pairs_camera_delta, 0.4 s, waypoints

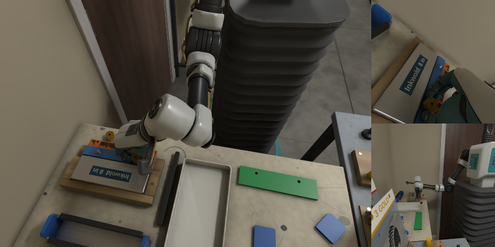R -130 89 619, 2 57 82, -97 -20 17, 22, tips 15 29 125, 24 65 125, 6 65 126, -10 40 66, -21 39 60. Base. Camera 610, -2 -57 -82

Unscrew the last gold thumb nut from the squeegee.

position x=+0 y=+0 z=+0 rotation rx=-0.7 ry=-11.4 rz=-16.6 grip=-18 thumb thumb_x=+2 thumb_y=+25 thumb_z=-9 index index_x=-2 index_y=-11 index_z=-4 middle middle_x=-1 middle_y=-12 middle_z=-5 ring ring_x=+0 ring_y=+0 ring_z=-3 little little_x=+0 little_y=+0 little_z=-3 | base forward=+0 left=+0 turn_left=+0.0
